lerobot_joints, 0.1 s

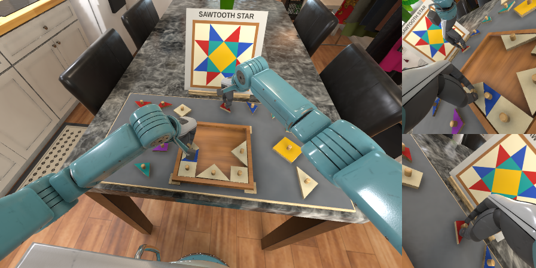R joints 68 -1 -52 44 34 -57 17, 661 -18 948, 0 0 -100, 94 34 1, 6, tips 15 31 125, 15 63 126, 6 43 74. L joints 34 25 -46 121 18 -89 39, 444 92 953, 2 -1 -100, -96 28 -2, 1, tips 16 -35 123, 16 -58 125, 7 -45 62. Torso joints 368. Base. Camera 123 10 1418, 62 8 -78, 13 -99 0
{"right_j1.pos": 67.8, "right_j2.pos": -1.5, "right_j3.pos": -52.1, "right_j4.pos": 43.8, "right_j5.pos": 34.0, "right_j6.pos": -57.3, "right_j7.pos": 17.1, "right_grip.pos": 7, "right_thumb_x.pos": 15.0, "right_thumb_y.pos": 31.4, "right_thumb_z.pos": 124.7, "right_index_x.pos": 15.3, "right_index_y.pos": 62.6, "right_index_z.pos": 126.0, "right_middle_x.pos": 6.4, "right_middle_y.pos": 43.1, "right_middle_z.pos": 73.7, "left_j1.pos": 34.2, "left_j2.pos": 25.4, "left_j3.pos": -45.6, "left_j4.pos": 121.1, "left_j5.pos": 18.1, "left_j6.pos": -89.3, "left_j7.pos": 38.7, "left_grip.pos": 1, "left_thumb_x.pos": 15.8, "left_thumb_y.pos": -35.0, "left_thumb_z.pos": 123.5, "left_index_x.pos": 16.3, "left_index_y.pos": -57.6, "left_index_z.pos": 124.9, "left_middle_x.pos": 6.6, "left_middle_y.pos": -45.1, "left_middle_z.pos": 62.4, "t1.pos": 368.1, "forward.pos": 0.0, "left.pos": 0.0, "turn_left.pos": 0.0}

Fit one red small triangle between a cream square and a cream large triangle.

{"right_j1.pos": 67.8, "right_j2.pos": -1.5, "right_j3.pos": -52.1, "right_j4.pos": 43.6, "right_j5.pos": 34.0, "right_j6.pos": -57.2, "right_j7.pos": 17.1, "right_grip.pos": 1, "right_thumb_x.pos": 15.6, "right_thumb_y.pos": 35.0, "right_thumb_z.pos": 124.6, "right_index_x.pos": 16.0, "right_index_y.pos": 57.0, "right_index_z.pos": 125.9, "right_middle_x.pos": 6.3, "right_middle_y.pos": 43.1, "right_middle_z.pos": 73.9, "left_j1.pos": 34.2, "left_j2.pos": 25.4, "left_j3.pos": -45.6, "left_j4.pos": 121.1, "left_j5.pos": 18.1, "left_j6.pos": -89.2, "left_j7.pos": 38.7, "left_grip.pos": 3, "left_thumb_x.pos": 15.8, "left_thumb_y.pos": -34.4, "left_thumb_z.pos": 123.5, "left_index_x.pos": 16.3, "left_index_y.pos": -59.1, "left_index_z.pos": 125.0, "left_middle_x.pos": 6.6, "left_middle_y.pos": -45.1, "left_middle_z.pos": 62.2, "t1.pos": 368.0, "forward.pos": -0.2, "left.pos": 0.1, "turn_left.pos": 0.0}
